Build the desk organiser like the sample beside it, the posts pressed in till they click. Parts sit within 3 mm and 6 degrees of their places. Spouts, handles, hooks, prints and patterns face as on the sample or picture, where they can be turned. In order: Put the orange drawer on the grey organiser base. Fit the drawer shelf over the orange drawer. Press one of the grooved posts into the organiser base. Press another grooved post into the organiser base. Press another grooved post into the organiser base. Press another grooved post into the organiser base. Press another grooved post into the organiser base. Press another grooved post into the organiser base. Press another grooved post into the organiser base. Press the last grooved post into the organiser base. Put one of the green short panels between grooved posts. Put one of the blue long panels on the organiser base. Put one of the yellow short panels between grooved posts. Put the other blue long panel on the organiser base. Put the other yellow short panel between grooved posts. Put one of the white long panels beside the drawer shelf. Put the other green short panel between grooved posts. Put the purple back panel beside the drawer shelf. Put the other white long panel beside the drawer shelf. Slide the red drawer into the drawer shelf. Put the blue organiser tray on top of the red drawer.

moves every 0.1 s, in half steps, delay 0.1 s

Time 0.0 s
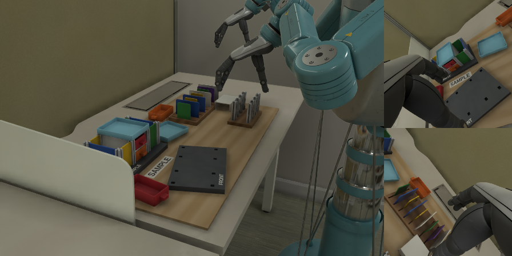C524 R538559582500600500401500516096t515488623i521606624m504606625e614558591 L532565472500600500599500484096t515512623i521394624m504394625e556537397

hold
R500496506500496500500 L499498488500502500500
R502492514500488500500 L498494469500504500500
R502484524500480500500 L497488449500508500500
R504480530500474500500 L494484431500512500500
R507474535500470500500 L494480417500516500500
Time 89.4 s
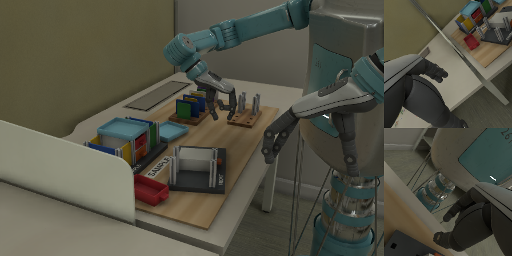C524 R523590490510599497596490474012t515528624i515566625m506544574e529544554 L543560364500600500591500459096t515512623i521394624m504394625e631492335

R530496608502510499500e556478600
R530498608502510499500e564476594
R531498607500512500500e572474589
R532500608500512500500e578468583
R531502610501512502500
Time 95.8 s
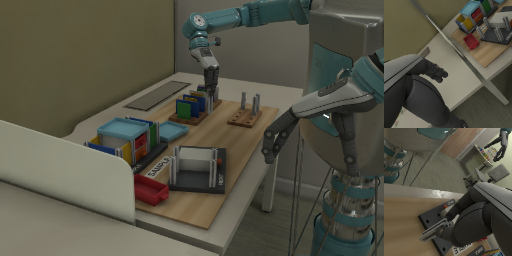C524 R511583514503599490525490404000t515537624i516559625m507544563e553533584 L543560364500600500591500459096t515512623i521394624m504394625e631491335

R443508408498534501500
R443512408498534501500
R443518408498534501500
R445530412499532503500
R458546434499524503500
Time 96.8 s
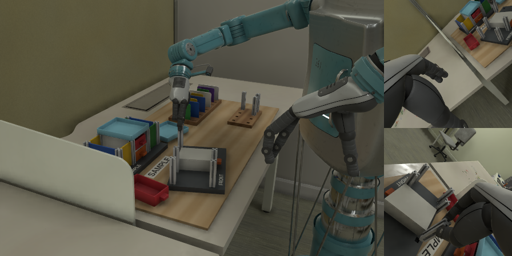C524 R491599482498599489487489401000t515537624i516559625m507544563e537544566 L543560364500600500591500459096t515512623i521394624m504394625e631492335

hold
hold
R499506496500502500500
R500512493
R501512494
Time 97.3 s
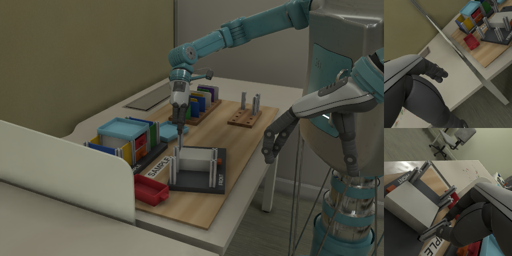C524 R491601482498599489487489402000t515537624i516559625m507544563e538545565 L543560364500600500591500459096t515512623i521394624m504394625e631492335

R501506497e496496498
hold
R500502500
R500508500
R500512500
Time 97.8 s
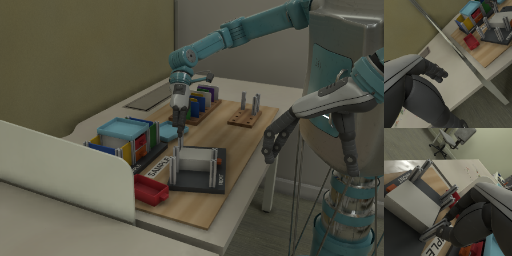C524 R492603481498599489487489402000t515537624i516559625m507544563e537545565 L543560364500600500591500459096t515512623i521394624m504394625e631492335

R500510500
hold
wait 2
R500502500
R500506500
R500510500
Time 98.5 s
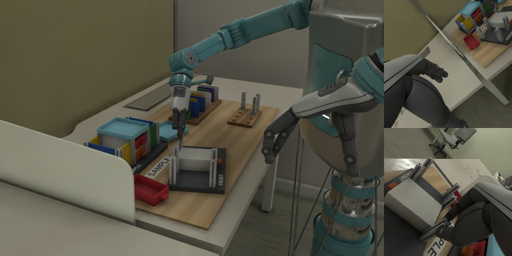C524 R491605481498599489487489402000t515537624i516559625m507544563e537546565 L543560364500600500591500459096t515512623i521394624m504394625e631492335

R500512500
R500512500
R501516502
R501522502
R501526502t504532485i507467482m500501499
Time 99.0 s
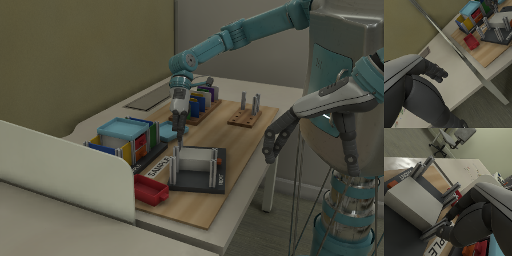C524 R491606481497599489487488402000t515537623i516559625m507544563e537546564 L543560364500600500591500459096t515512623i521394624m504394625e631492335

R502530503t505532484
R501532502
R497502499500500500500
R500502500502500499500
hold
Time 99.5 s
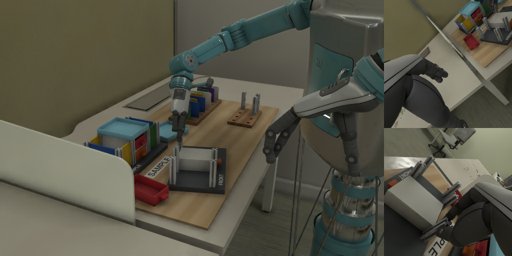C524 R491606481497599488487488402000t515537624i516559625m507545562e538547564 L543561364500600500591500459096t515512623i521394624m504394625e631492335

R500504500
hold
hold
R500500500
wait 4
Rt502519492i503481492
Rt500502500i500498500
Rt500499500i500501500
Rt500499500i500501500
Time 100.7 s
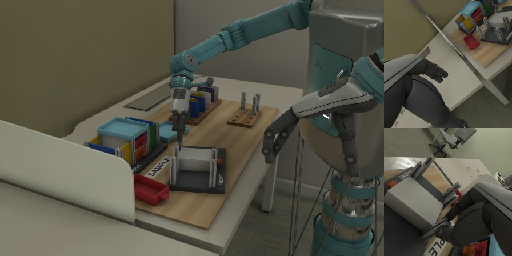C524 R491606481497599489486488402003t515535624i516560625m507545562e537547564 L543560364500600500591500459096t515512623i521394624m504394625e631492335

Rt500499499i500501499
Rt500498500i500502500
Rt501493500i500506500m500500502
Ri500507500m500498507
Rt500495500i499504500m500499505
Rt500499500i499500500m500499508
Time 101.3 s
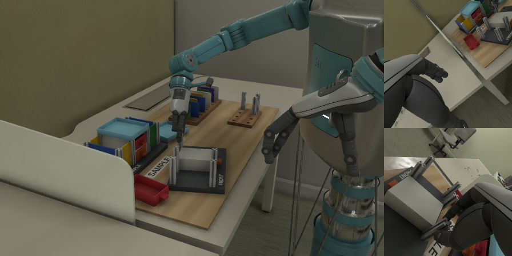C524 R491606481497599489486489402012t516528624i516567625m507544567e538547564 L543560364500600500591500459096t515512623i521394624m504394625e631492335

R500492500i500498500m500500503
R501474502
R505458511m499500502
R516446528
R531448549501502497500
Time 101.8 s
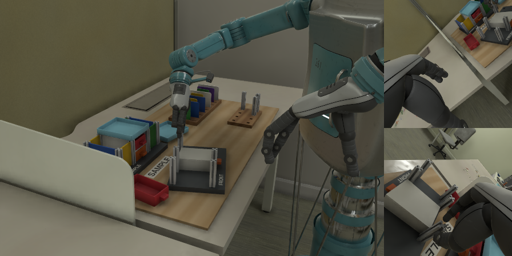C524 R492601482497599489486489402012t516528624i515566625m507544571e538545566 L543560364500600500591500459096t515512623i521394624m504394625e631492335

R542458573501506497500m500500502
R550472587502506499500
R556482593502506499500
R557490594502506499500
R555492596502506499500
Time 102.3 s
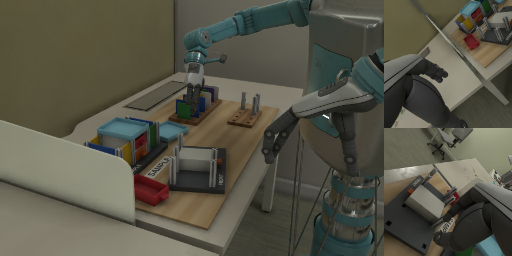C524 R503591501497599490482490402012t516528624i515566625m506543574e552536583 L543560364500600500591500459096t515512623i521394624m504394625e631492335

R555494596501506497500
R554496594501506497500
R557498594502506499500
R557498594502506499500
R555500596502506499500
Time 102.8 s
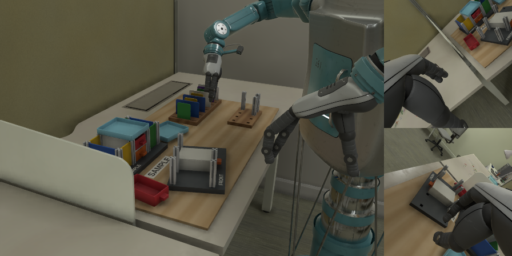C524 R519590529497600491476491403012t516528624i515566625m506543574e580518596 L543560364500600500591500459096t515512623i521394624m504394625e631492335

R555502596502506499500e573448504
R555502596502506499500
R554502594502506499500
R555504596501506497500
R555506596501506497500
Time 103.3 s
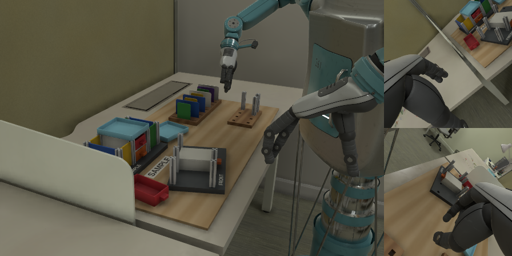C524 R532590551497600492470492405012t516528624i515566625m506543574e596507596 L543560364500600500591500459096t515512623i521394624m504394625e631492335

R555510596502506499500
R556514593502506499500
R551518586502504499500
R542522573502504499500
R530526555
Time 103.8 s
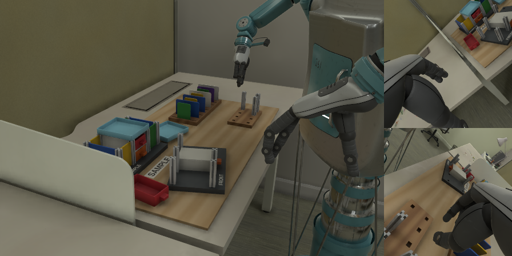C524 R548593578498600492465492407012t516528624i515566625m506543574e608503594 L543560364500600500591500459096t515512623i521394624m504394625e631492335

R520526533502502499500
R510520515
R503510505
hold
hold
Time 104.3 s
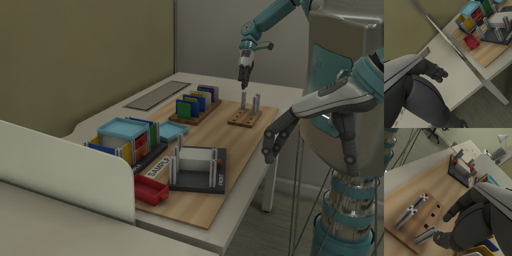C524 R552598584498600493463493407012t516528624i515566625m506543574e608505594 L543560364500600500591500459096t515512623i521394624m504394625e631492335

R499510498500502500500
R499520498e499516503
R499524498e504520502
R500522500
R500522500
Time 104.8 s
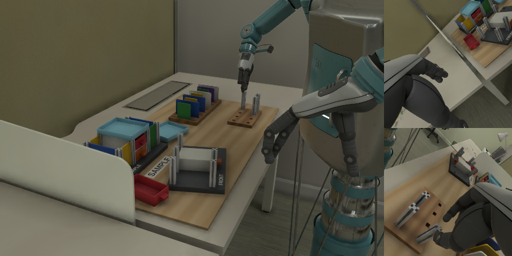C524 R551601584498600493463493408012t516528624i515566625m506543574e608508594 L543560364500600500591500459096t515512623i521394624m504394625e631492335

R499520498
R499516498
R500512500
hold
hold
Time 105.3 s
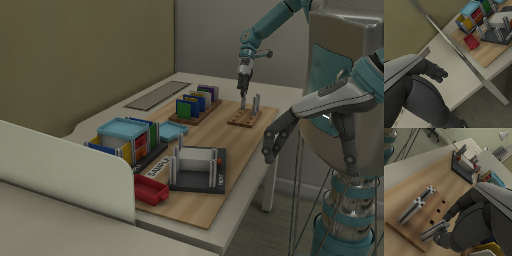C524 R551606584498600493462493408012t516528624i515566625m506543574e605510595 L543560364500600500591500459096t515512623i521394624m504394625e631492335

R500500500
hold
Rt500501500i500498500
Rt500503500i500496500
Ri500496500
Rt499503500i500496500
Rt499503500i500495500
hold
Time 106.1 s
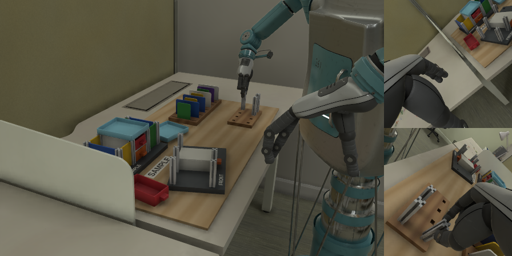C524 R551606584498600493462493408006t515531624i516562625m506543574e605510595 L543560364500600500591500459096t515512623i521394624m504394625e631492335

Rt500503500i500495500
Rt501503499i501495498
Rt501512496i502487495m500500497
Rt502519493i503481492
Rt502520493m500500497
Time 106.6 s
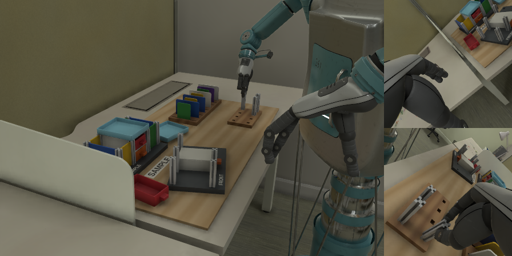C524 R551606584498600493462493408003t515532624i516557625m506543574e605510595 L543560364500600500591500459096t515512623i521394624m504394625e631492335

Rt502520493i503481492m500500497
Rm500500497
Rm500500497
hold
R500496500m500500497
R500480500
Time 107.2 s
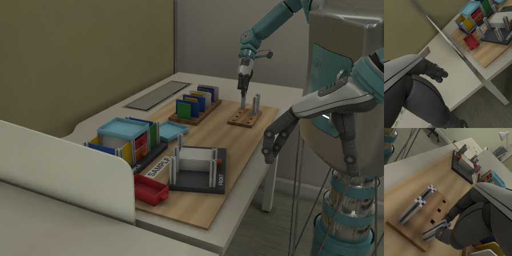C524 R551606584498600493462493408002t515533624i516557625m506544568e605510595 L543560364500600500591500459096t515512623i521394624m504394625e631492335

R501458497
R496440483m500500497
R490432463498498501500
R479436437498496501500
R470448414500494500500t503520492m500501498
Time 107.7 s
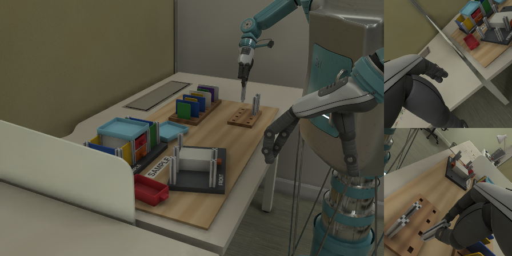C524 R550593578497600493463492407002t515533624i516557625m506544564e611505593 L543560364500600500591500459096t515512623i521394624m504394625e631492335

R466462400500492500500
R465472395500492500500
R465482395500494500500
R464488394500494500500
R463492392498492501500
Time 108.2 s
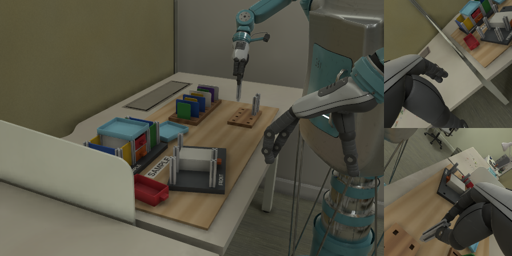C524 R540584549498600494470494405002t515534623i516557625m506545562e603502594 L543560364500600500591500459096t515512623i521394624m504394625e631492335

R463494392498492501500t503521492i504479491
R466496393498494501500t503525490i505476489
R466498393500494500500
R466500393500494500500
R463500392500494500500
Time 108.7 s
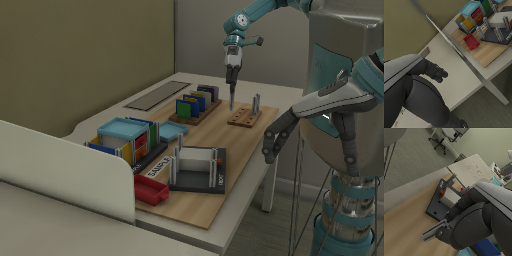C524 R531584521499600494477494403002t515534623i516557625m506545562e582516596 L543560364500600500591500459096t515512623i521394624m504394625e631492335

R463502392500494500500
R463504395500494500500
R464508394498494501500
R466512393498494501500t504528488i506473486e401568432
R465522395500494500500t504531486i506470484
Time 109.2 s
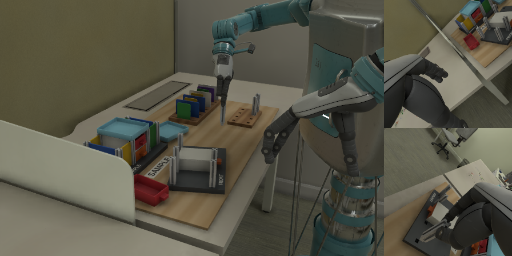C524 R522585495499600494482494402002t515534623i516557625m506545562e560534587 L543560364500600500591500459096t515512623i521394624m504394625e631492335

R468532406501494502500t505532485i507469483
R481550440
R493562476498498501500
R501556497
R501540502t504529487i506472485
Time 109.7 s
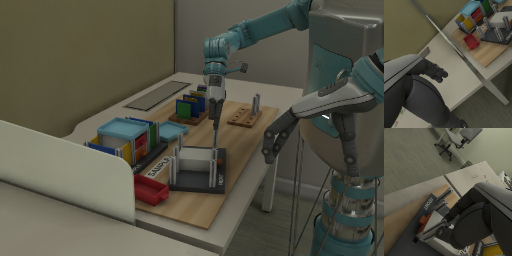C524 R517598479499600494486494401001t515535623i516557625m506545562e546549572 L543560364500600500591500459096t515512623i521394624m504394625e631492335

R501520502t503522491i504478490
R500506500t502515495i502485494m500501499
Rt502513496i502486495
hold
R500502500t502514495m500499501
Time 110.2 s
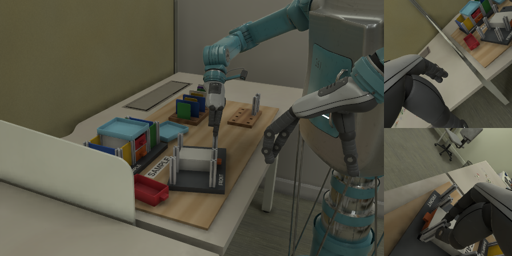C524 R517600479499600494486494401003t515534624i516557625m506546562e546550572 L543560364500600500591500459096t515512623i521394624m504394625e631492335

R501506497
R501510494
R502510496498502501500
hold
R500502500
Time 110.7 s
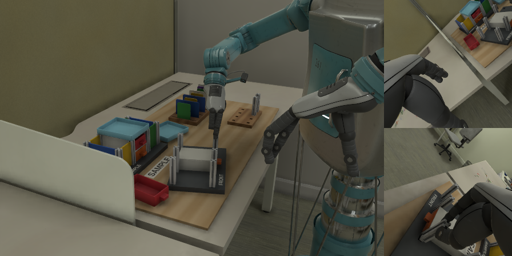C524 R517602478499600493485493401002t515534624i516558625m507545563e547551571 L543560364500600500591500459096t515512623i521394624m504394625e631492335

R497502499
R500508500
R500512500
R500510500
hold
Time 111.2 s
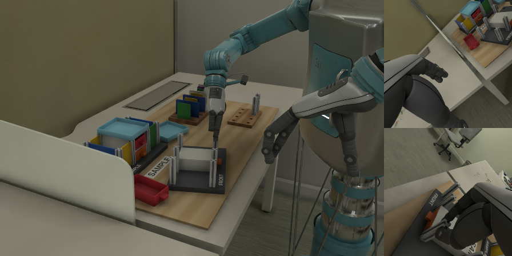C524 R517604478498600493485493401002t515534624i516558625m507545563e547552571 L543560364500600500591500459096t515512623i521394624m504394625e631492335

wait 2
R500502500
R500506500
R500510500
R500512500
R500512500
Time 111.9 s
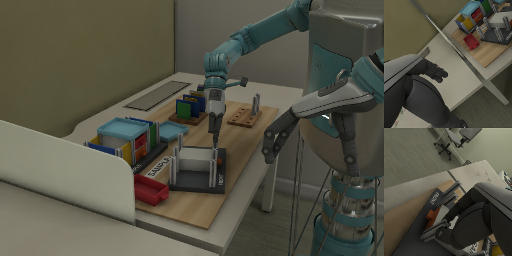C524 R517605478498600493485493401002t515534624i516558625m507545563e547552571 L543560364500600500591500459096t515512623i521394624m504394625e631492335

R501516502t503516495i503484494
R501520502t503520492i504480491
R501524504t503523491i504477489
R501528504t503526489i503473486
R503530505t502528487i502470483
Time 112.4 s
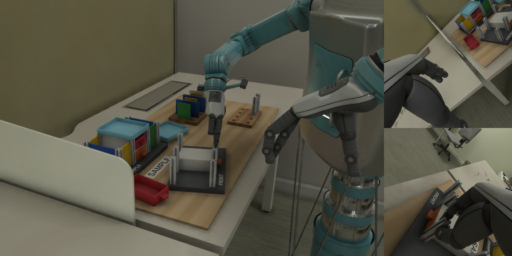C524 R516607478498600492485492402001t517535623i520557625m506545563e547553571 L543560364500600500591500459096t515512623i521394624m504394625e631492335

R504530502t503531485i503468482
R497500499500500500500
R498500501502500499500t505531486i506469483
hold
hold
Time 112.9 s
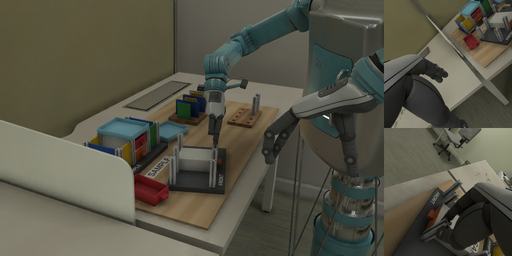C524 R517606478498600492485492401001t515535623i517557625m506545563e547553571 L543561364500600500591500459096t515512623i521394624m504394625e631492335

hold
hold
R500500500
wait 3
Rt504526489i505473486
Rt502512496i502488495
Rt500499500i499500500
Rt500499500i499501500
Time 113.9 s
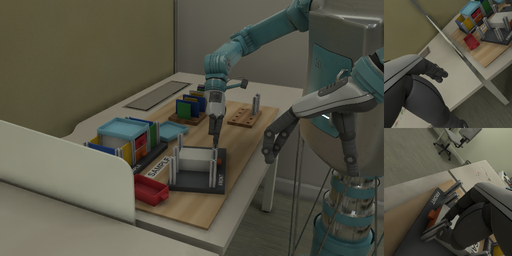C524 R517606478498600493485492401002t514534623i516558625m506545563e547553571 L543560364500600500591500459096t515512623i521394624m504394625e631492335

Rt500498500i500501500
Rt500498500i500502500
Rt501496500i500504500
Rt501495501i499506500m500500502
Rt501497501m500499507
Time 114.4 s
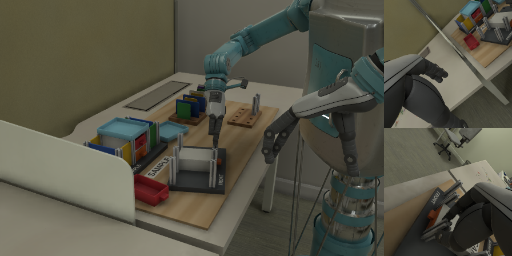C524 R517606478498600493485492401008t514530623i516562625m506545563e547553571 L543560364500600500591500459096t515512623i521394624m504394625e631492335

Rm500499505
Rm500499508
R498486501502500499500
R499468503502498499500m500500505
R505450514501494497500
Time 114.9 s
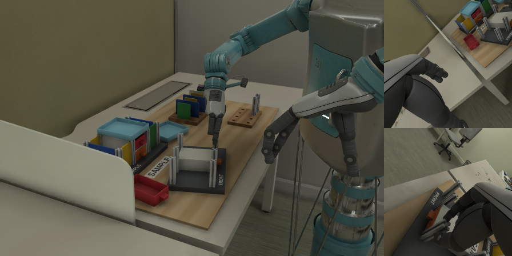C524 R517603478498600493485493401012t514528624i515566625m507543573e547551571 L543560364500600500591500459096t515512623i521394624m504394625e631492335

R513442530499490496500t501500500
R524448554499480496500
R534462576498472494500
R542476590499468491500
R544484593500466490500
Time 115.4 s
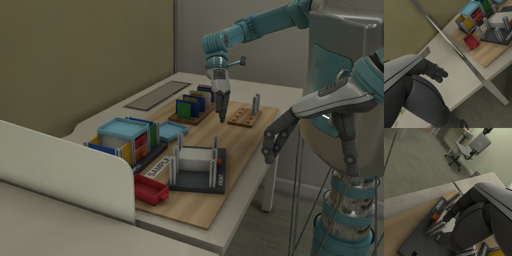C524 R523592491503600493501493400012t515528624i515566625m507543574e551543579 L543560364500600500591500459096t515512623i521394624m504394625e631492335

R544490593502464492500
R542492595502464492500
R545496595503464491500
R545498595503464491500
R542500595503464491500
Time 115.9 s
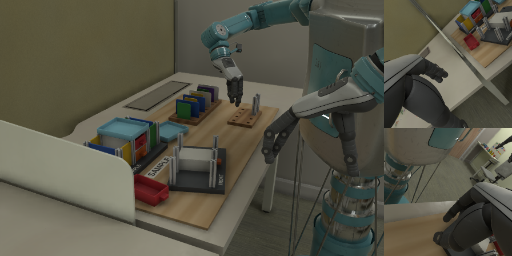C524 R536589518513599497535493406012t515528624i515566625m507543574e566531591 L543560364500600500591500459096t515512623i521394624m504394625e631492335

R542502595505464489500
R545504595506464491500
R545506595506464491500
R545506595506466491500
R545508595507466493500
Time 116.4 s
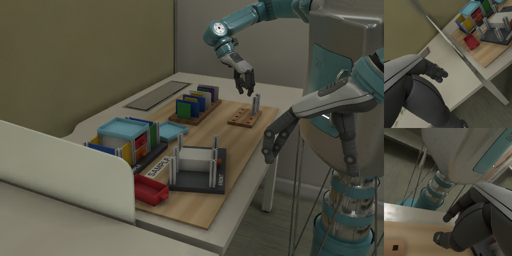C524 R546590541519598504559492420012t515528624i515566625m507543574e573524594 L543560364500600500591500459096t515512623i521394624m504394625e631492335

R545514595507464493500
R545518591507464493500
R539522580507470496500
R532526565507476496500
R520526544505484497500
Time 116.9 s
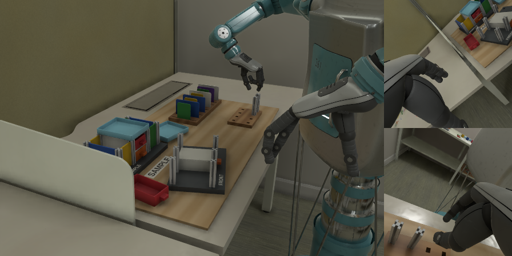C524 R557594564521597515579492440012t515528624i515566625m507543574e580518596 L543560364500600500591500459096t515512623i521394624m504394625e631492335

R511526524503490498500
R504518509
hold
R500500500
hold
hold
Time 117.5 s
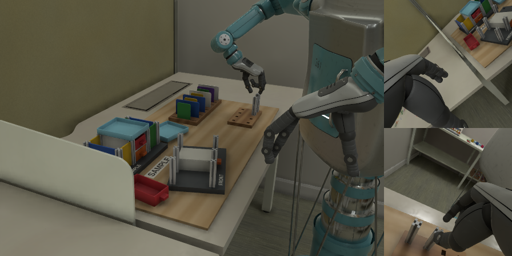C524 R560598568521596518583492445012t515528624i515566625m507543574e580518596 L543560364500600500591500459096t515512623i521394624m504394625e631492335

R503508498498500501500
R505516497499502503500
R505522497499502503500
R503522498
R499522498
R497520499
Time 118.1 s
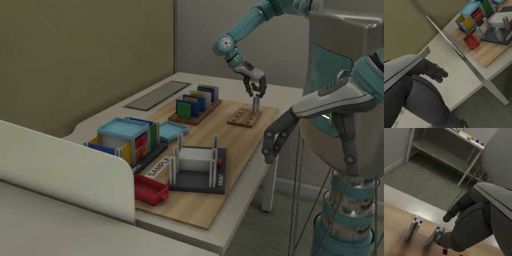C524 R560602568520596517582493444012t515528624i515566625m507543574e580519596 L543560364500600500591500459096t515512623i521394624m504394625e631492335

R500518500
R500514500
hold
R500502500
hold
